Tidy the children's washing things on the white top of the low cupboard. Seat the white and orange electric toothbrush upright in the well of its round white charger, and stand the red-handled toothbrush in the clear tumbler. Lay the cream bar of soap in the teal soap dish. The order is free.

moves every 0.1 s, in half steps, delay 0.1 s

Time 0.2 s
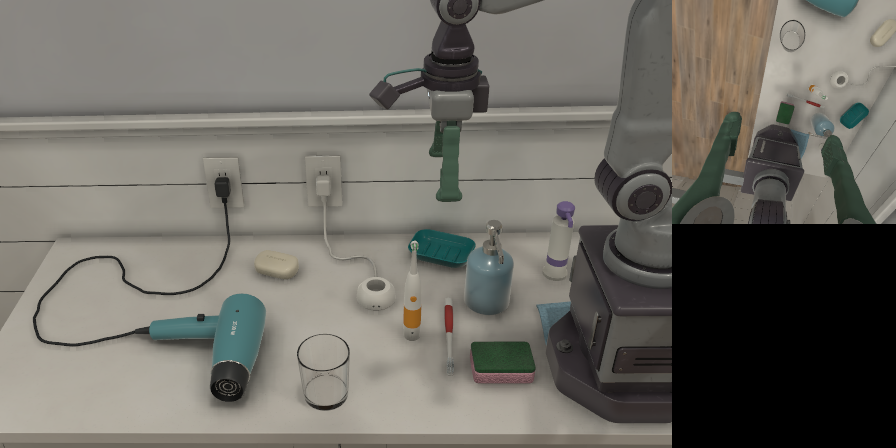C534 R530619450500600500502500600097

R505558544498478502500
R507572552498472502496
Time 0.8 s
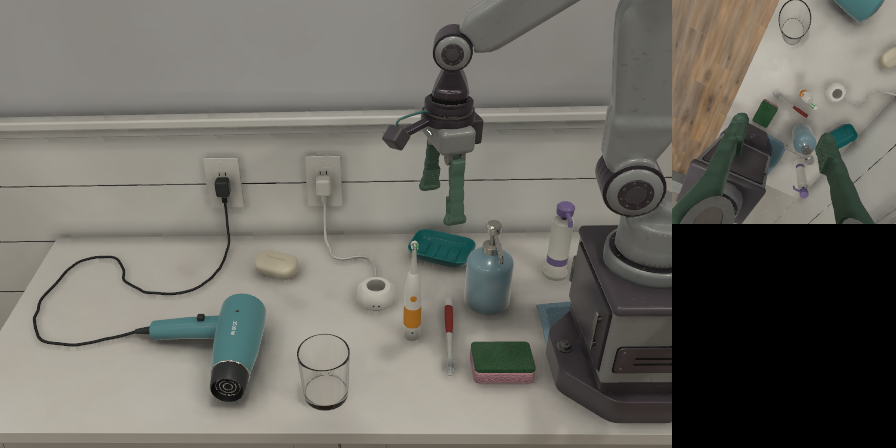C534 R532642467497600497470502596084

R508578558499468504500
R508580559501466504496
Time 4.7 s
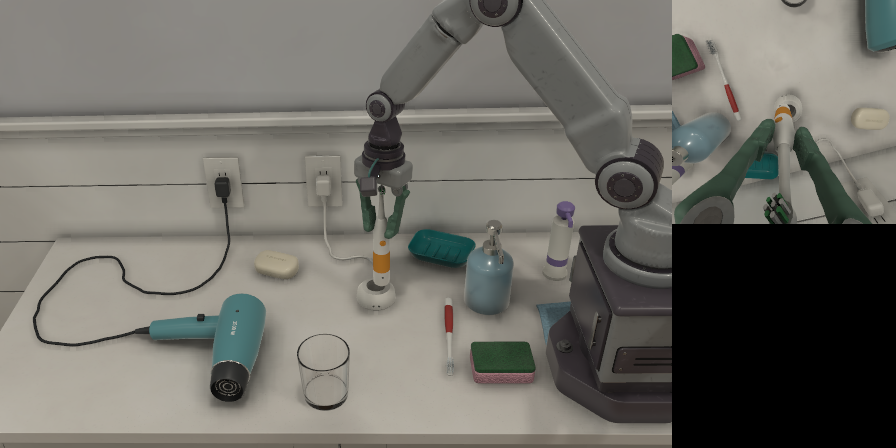C534 R511674502496600494416500555024

R497504505
hold
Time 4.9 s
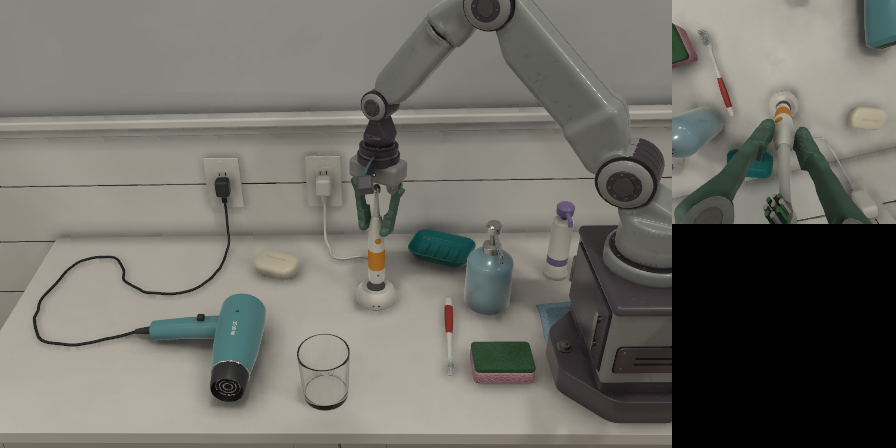C534 R510675504496600494415500553024

hold
hold
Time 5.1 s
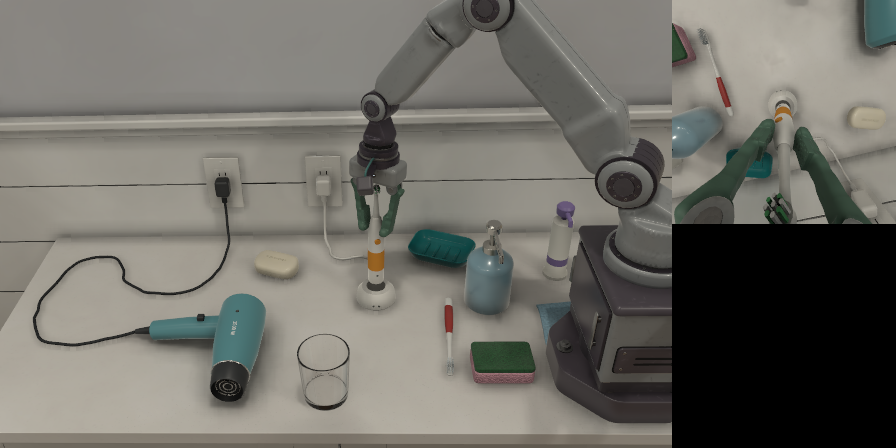C534 R510675504496600494415499553024

R500504500
R500508500
R500510500
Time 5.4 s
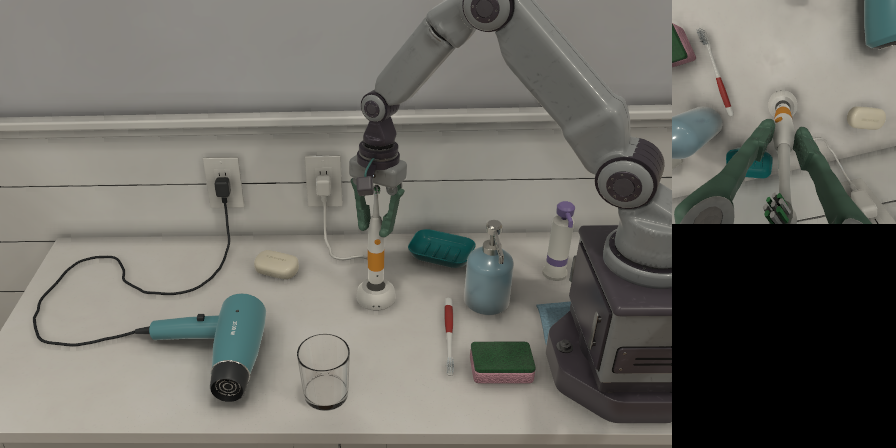C534 R510676504496600494415499553024

R500510498
R500510498
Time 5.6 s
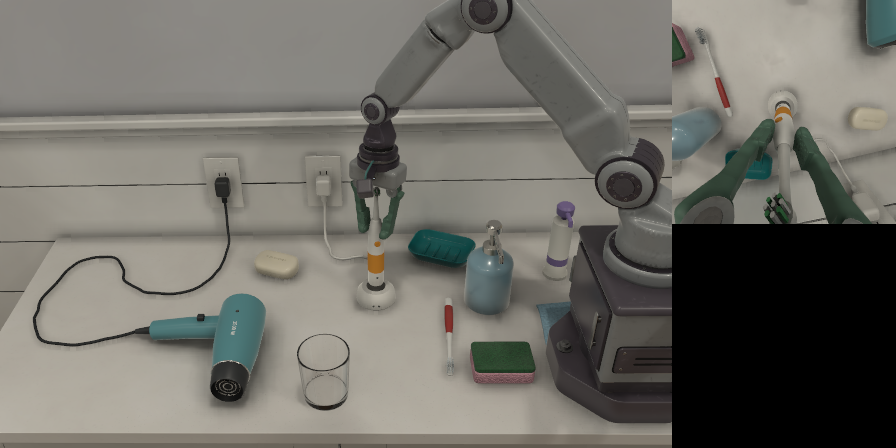C534 R510677504496600494415499553024

R500510500
R500512500
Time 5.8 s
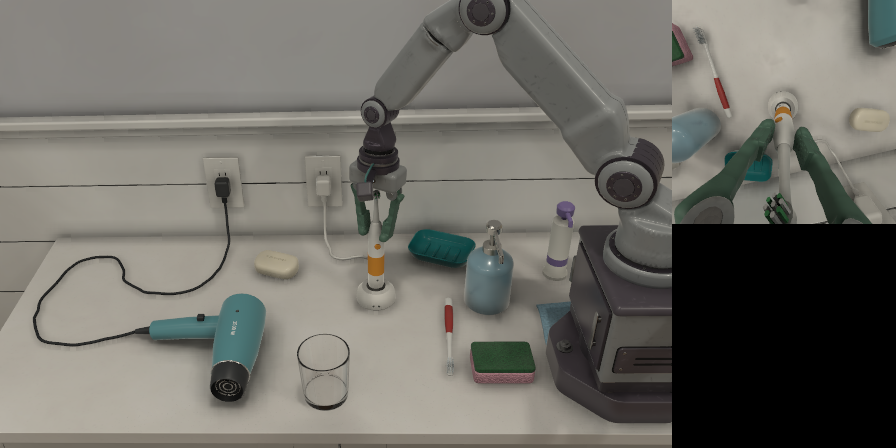C534 R510678504496600494415499553024

R500512500
R500510500
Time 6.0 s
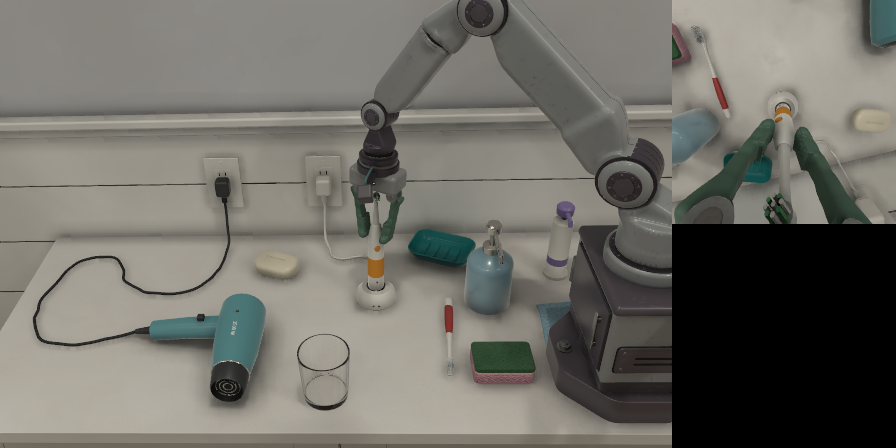C534 R510679504496600494415499553024

R500510500
R500510500
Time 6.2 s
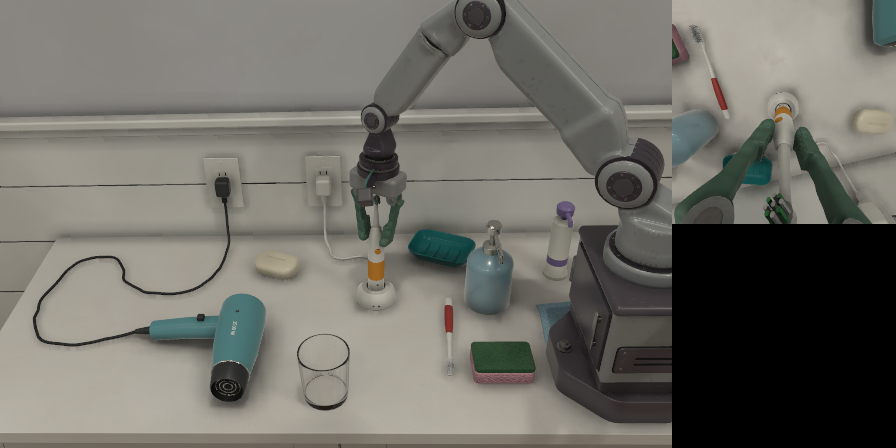C534 R510680504496600494415500553024

R500510500
R500510500
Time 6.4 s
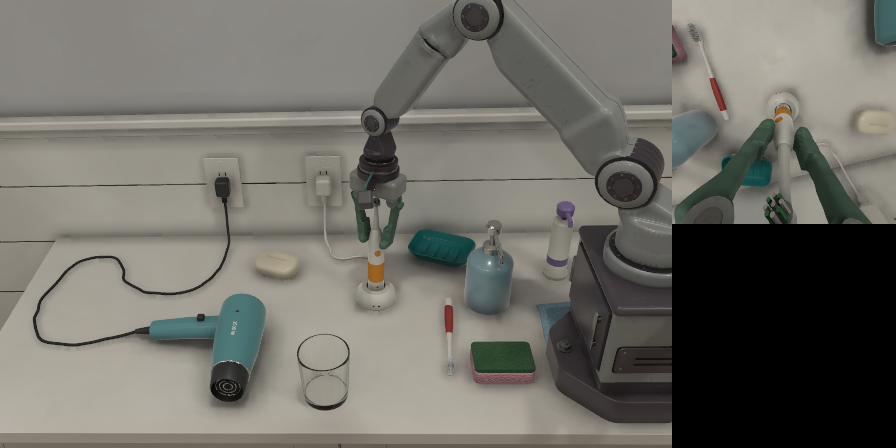C534 R510682504496600494415499553024

R500512500
R500512500
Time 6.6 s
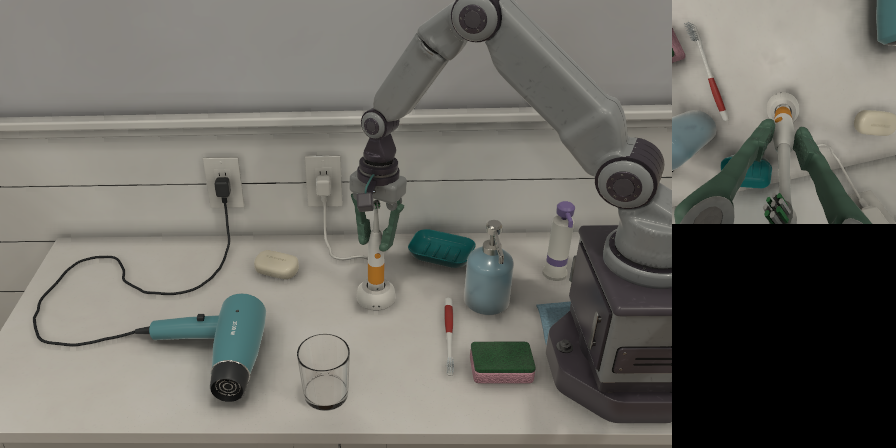C534 R510683504496600494415499553024

R500510502
R500500500
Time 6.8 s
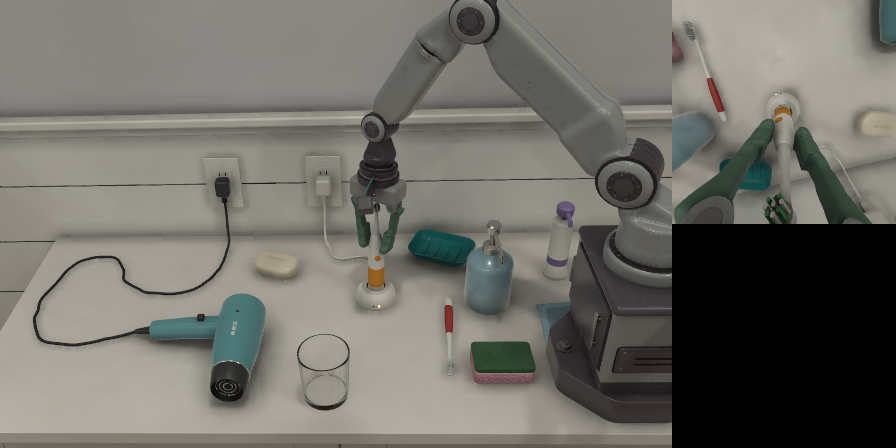C534 R510684504496600494415499553024

hold
hold
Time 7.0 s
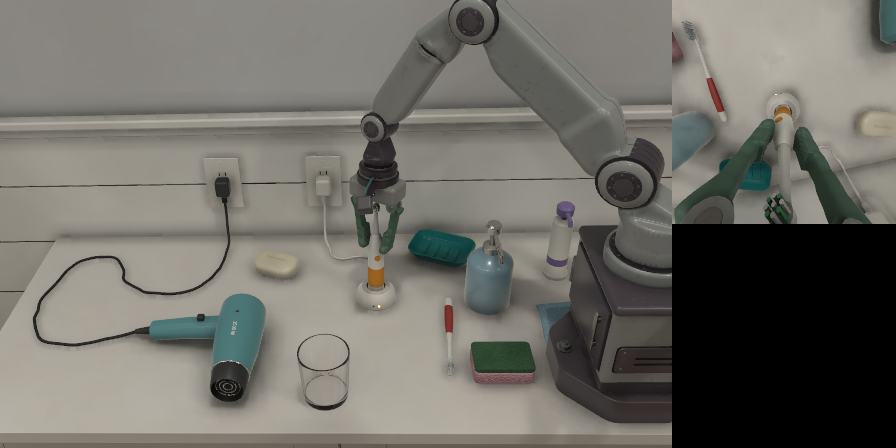C534 R510684504496600494415499553024

hold
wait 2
R500500500500500500531
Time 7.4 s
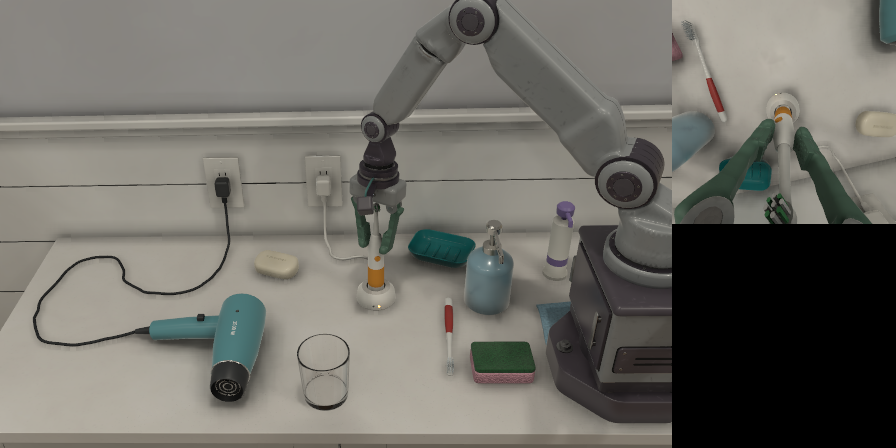C534 R510684504496600494415499553024

hold
hold
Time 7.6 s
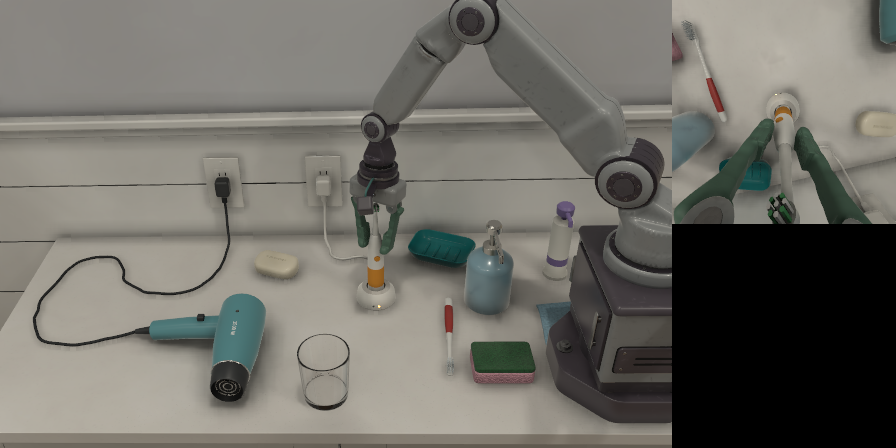C534 R510684503496600494415499553041

hold
hold
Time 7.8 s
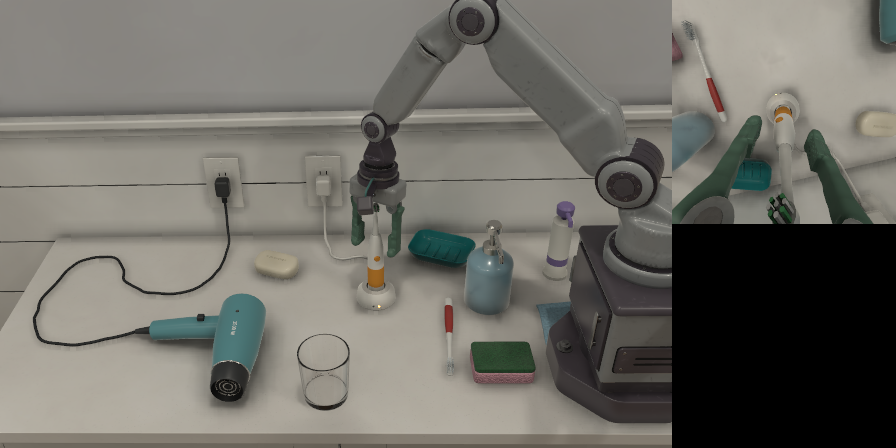C534 R510684503496600494415499553055

hold
R511478518
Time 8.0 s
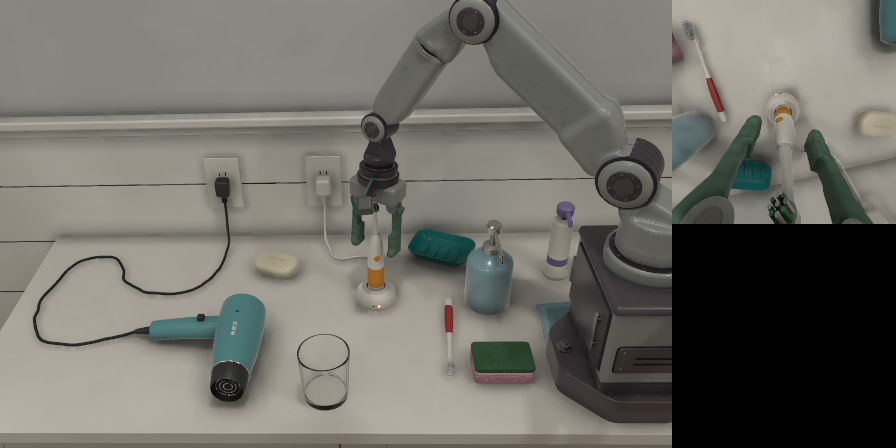C534 R510684503496600494415499553055

R517458530500498500497
R491462497500494500500
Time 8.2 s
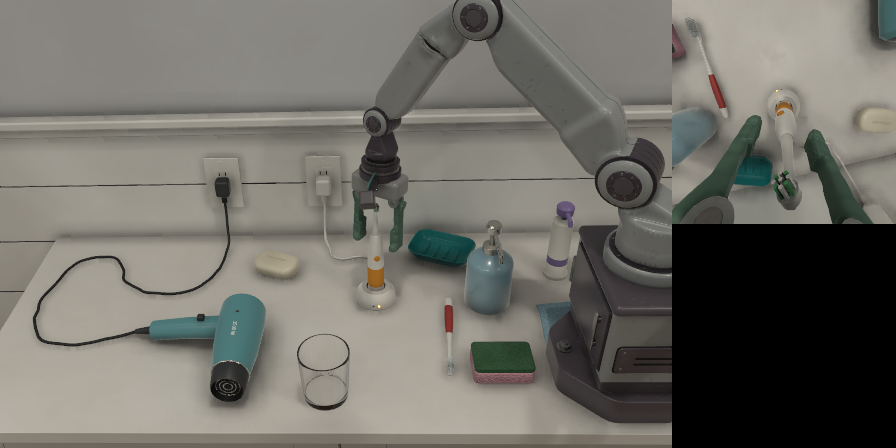C534 R512679507496600494415499553053

R457478450502488500495
R446490418502486498500
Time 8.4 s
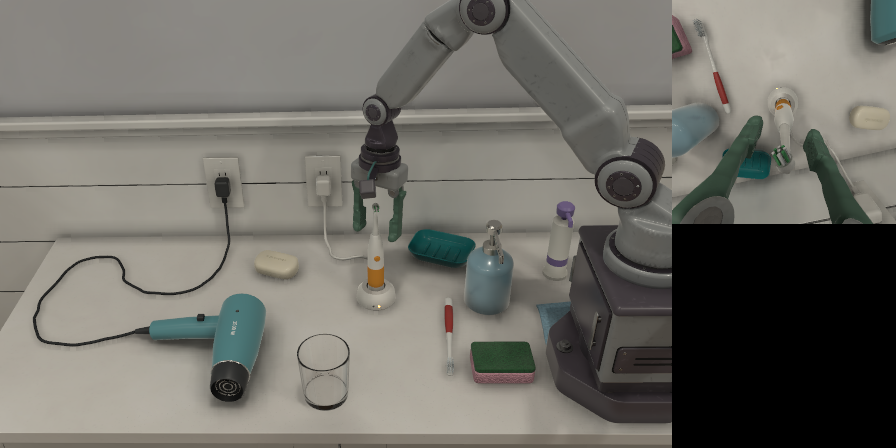C534 R508677502496600495413499549048

R457496404502486498496
R489500398504484497500
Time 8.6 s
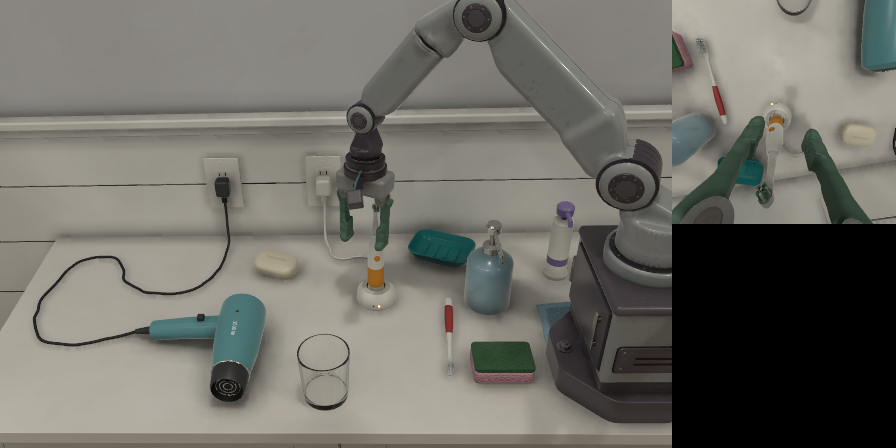C534 R503676492497600495410500545044

R526502400504484497496
R556508411504484497500
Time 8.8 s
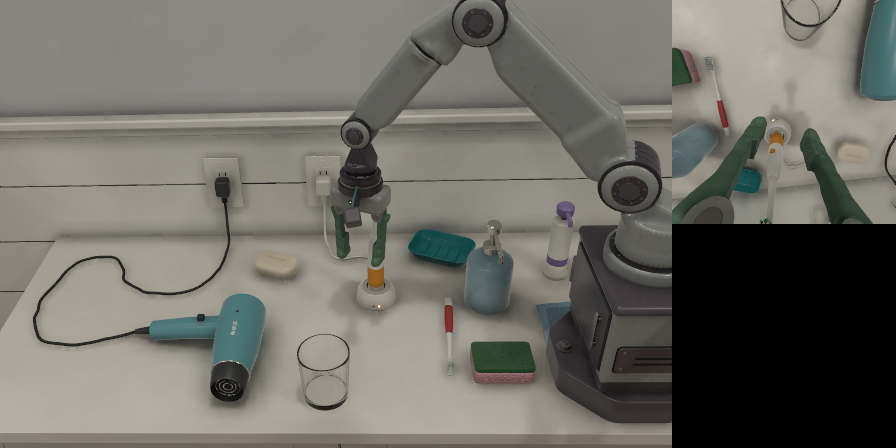C534 R505677481499600497408500539040

R575518430502482498496
R587536463502482500500
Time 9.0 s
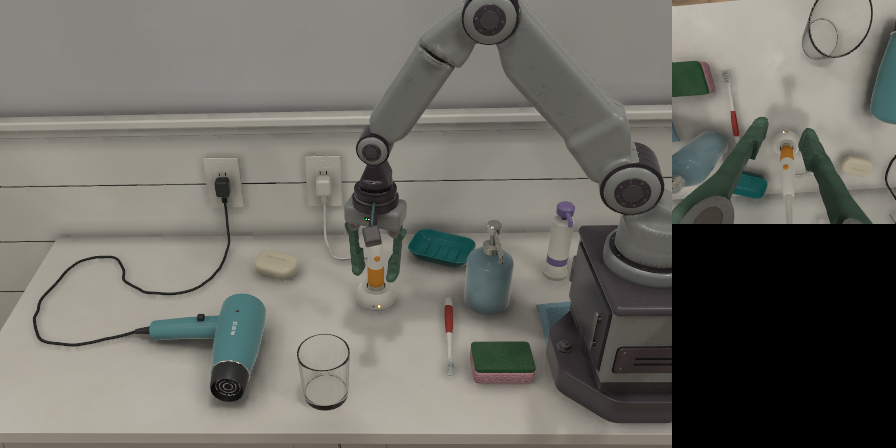C534 R513678473499600498405500533037

R590554495502482500497
R587564520502484498500
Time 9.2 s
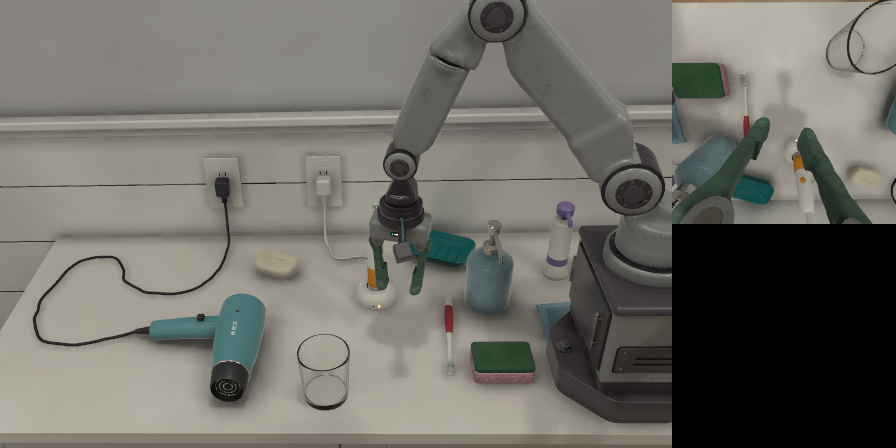C534 R523684472499600500404499526034

R580570531502484498497
R570576533500484500500
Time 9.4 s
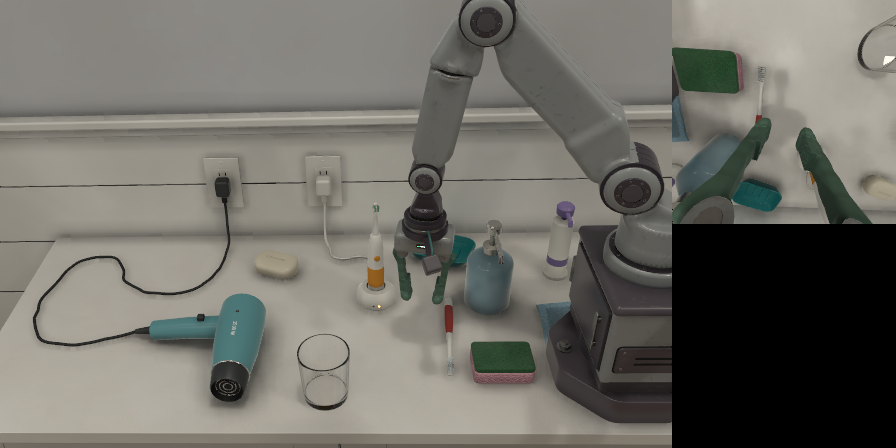C534 R532692475500600500402500521031

R560578528500486500500
R536570518500488500500
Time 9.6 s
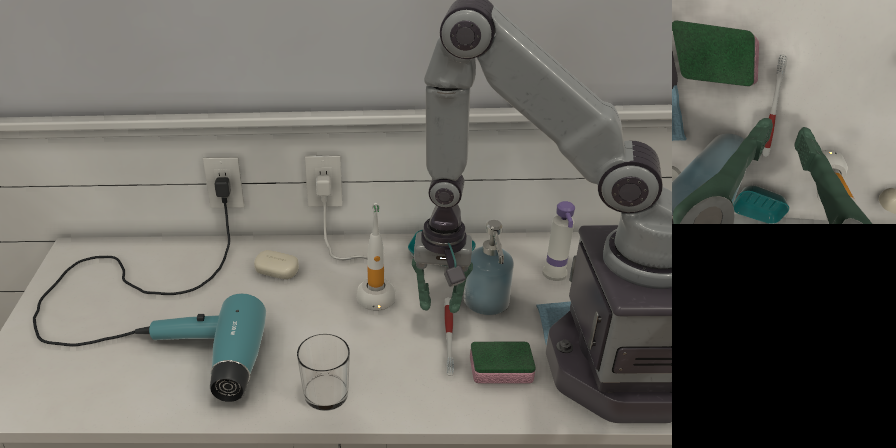C534 R538700478500600499401500515031

R516556509502492500500
R505532503502496500500
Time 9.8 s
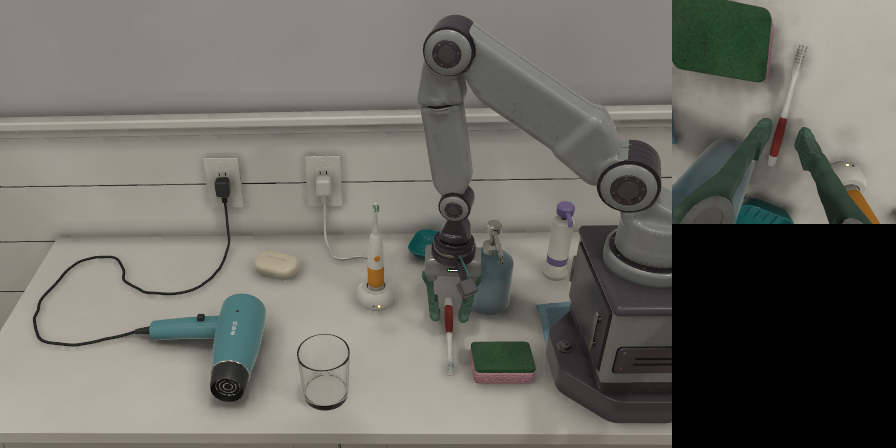C534 R540705479500600500401500512031

hold
hold
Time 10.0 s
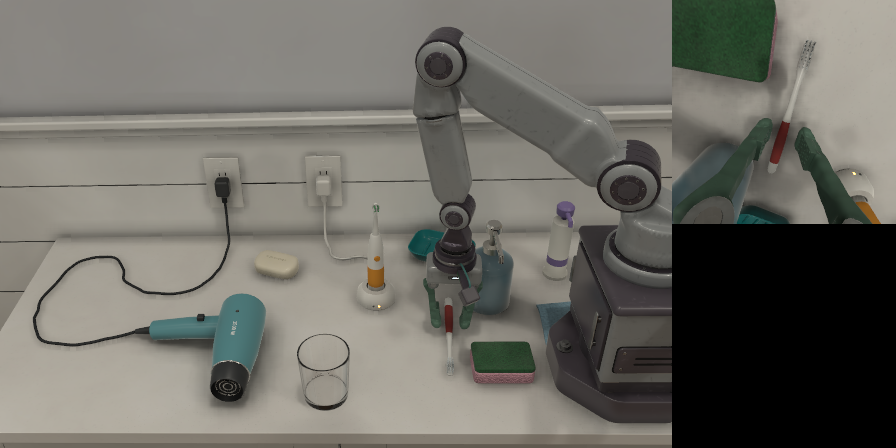C534 R540708480500600500401500511031

hold
R500510500
R500520500
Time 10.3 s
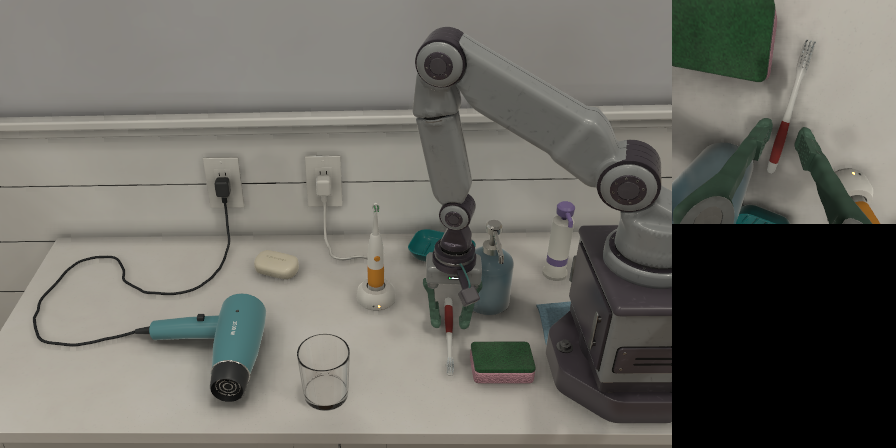C534 R540708480500600500401500511031

R500522500
R500518500
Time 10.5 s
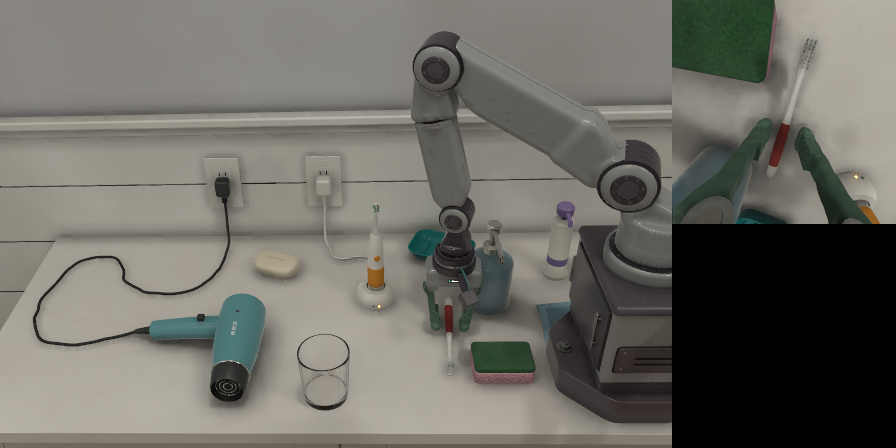C534 R540711480500600500401500511031

R498512500
R500508500
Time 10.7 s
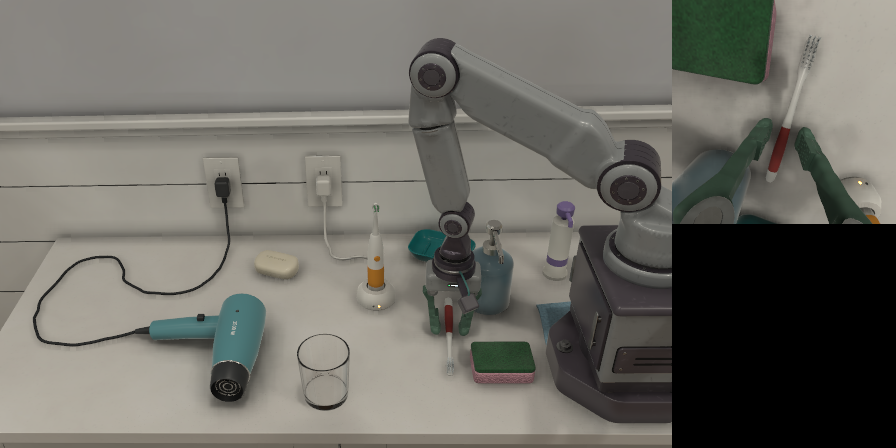C534 R540712480500600500401500511031

R500504500
hold
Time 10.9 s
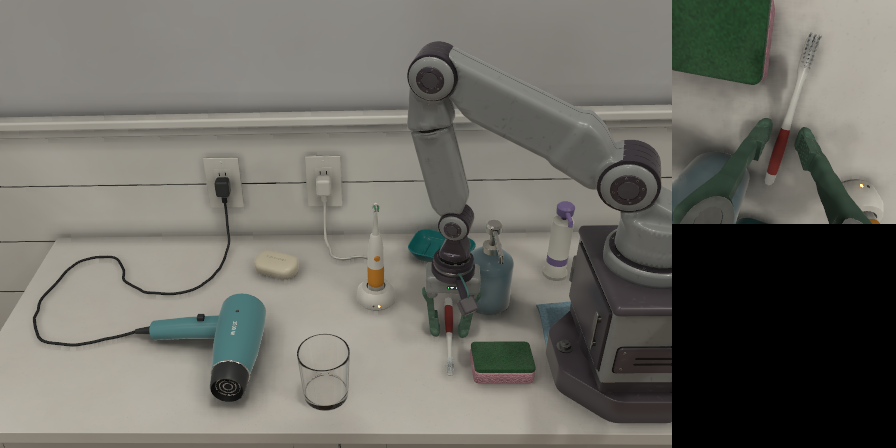C534 R540713480500600500401500511030

hold
R500504500
R500504500500500500490
R500506500500500500490
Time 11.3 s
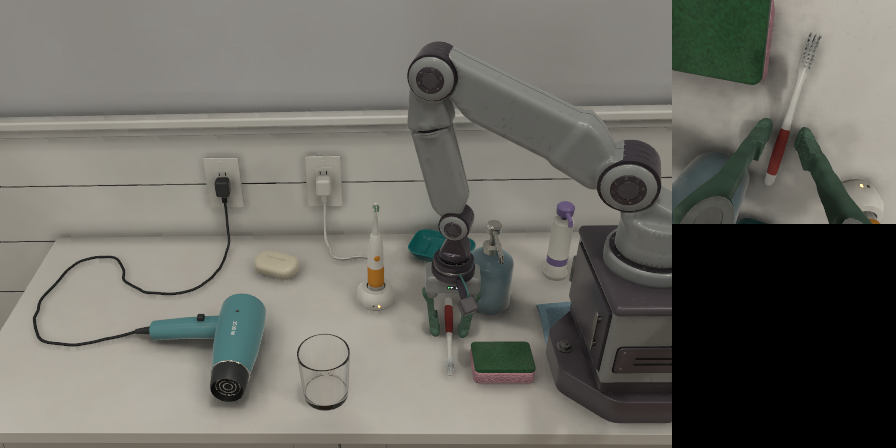C534 R540713480500600500401500511030

R500506500500500500490
R500504500500500500490
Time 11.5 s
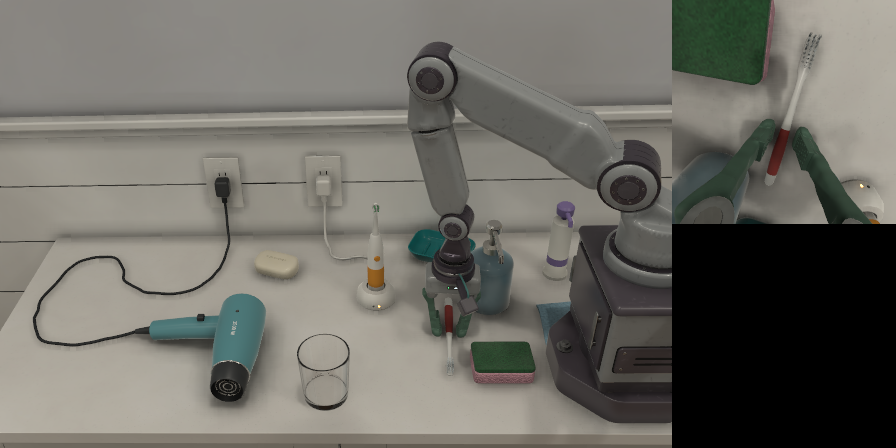C534 R540713480500600500401500511021

R500504500500500500490
R500502500500500500493
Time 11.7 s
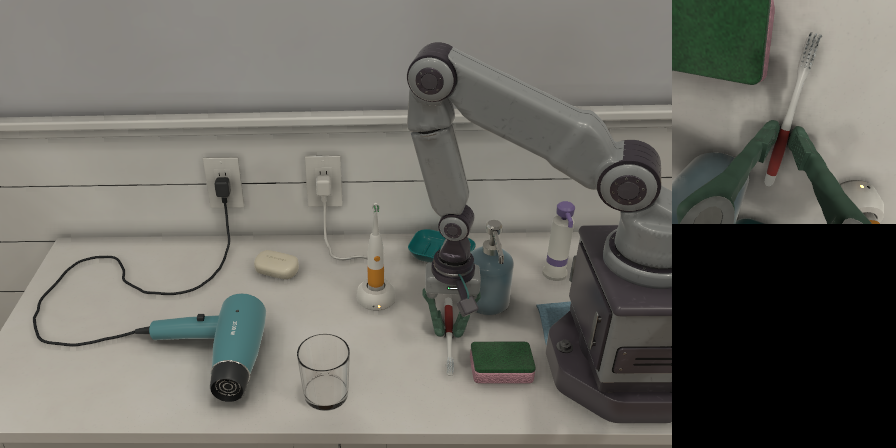C534 R540713480500600500401500511013

hold
hold
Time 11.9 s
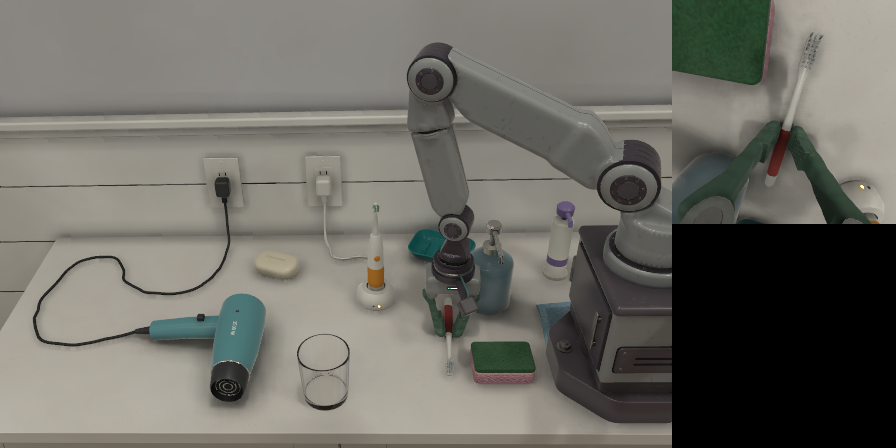C534 R540713480500600500401500511012

R500502500
R500502500500500500504
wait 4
R494476499500502502500
R483454497501506504500
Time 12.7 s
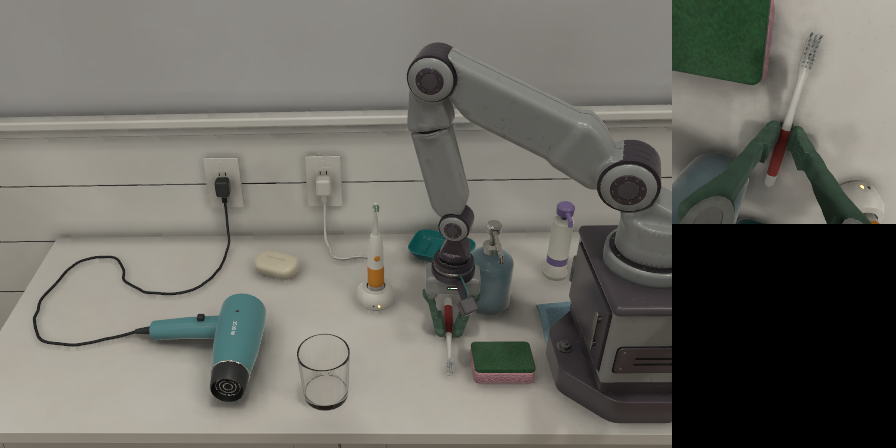C534 R540713480500600500401500511012

R468450493502516512500
R454458490503524520500
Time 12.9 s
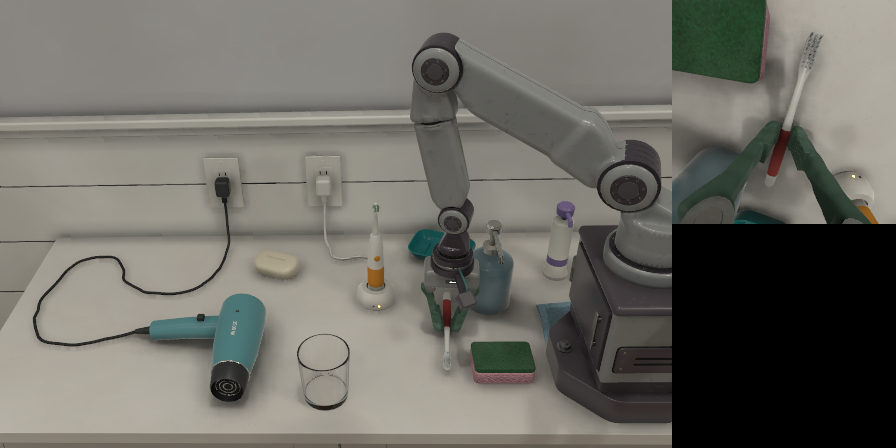C534 R538707479497600501401497515012

R445464489502526524500
R441468488500526526500
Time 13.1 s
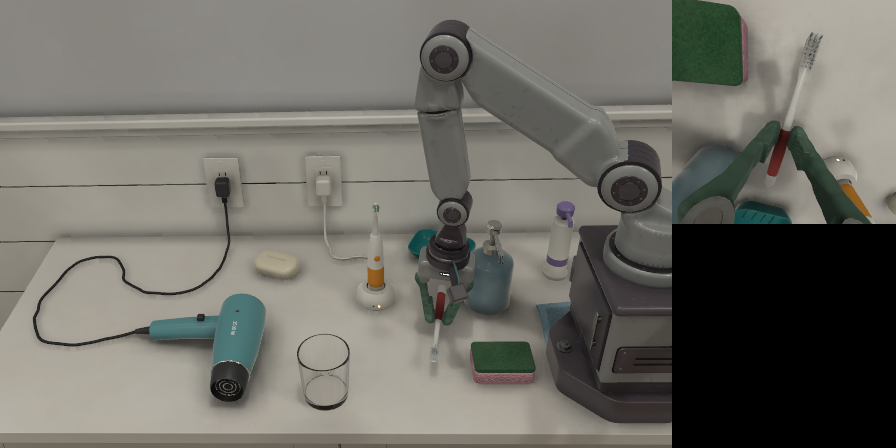C534 R532703478489599503404489524012

R443468487498526525500
R443468487496526525500
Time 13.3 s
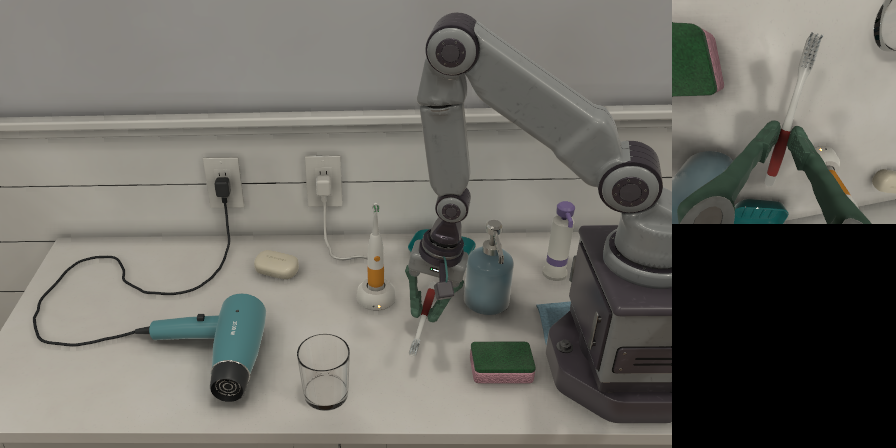C534 R526699477480598504408480533012

R443468485494526527500
R444468483492526526500
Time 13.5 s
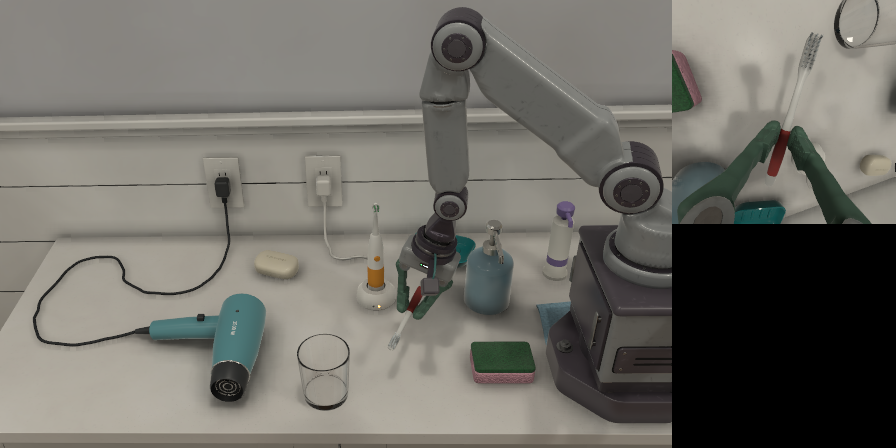C534 R520696475471596505414472543012

R444466481488524526500
R446466481486524527500
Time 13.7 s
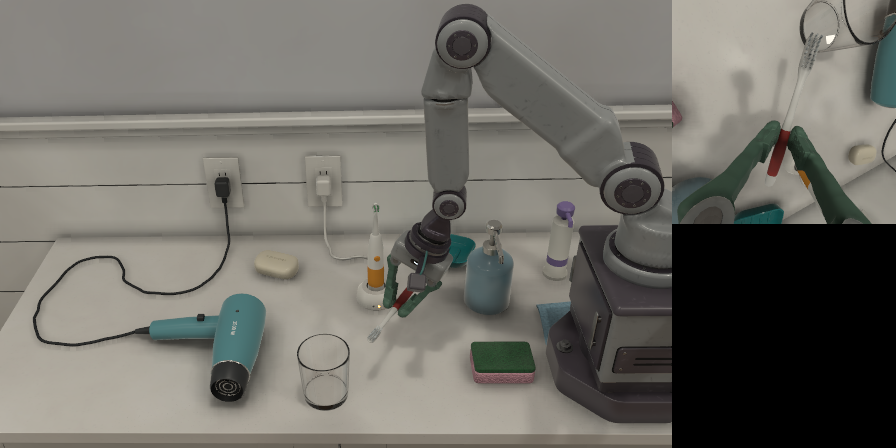C534 R514692473463593505421466552012

R450466478486522527500
R451468474484522525500
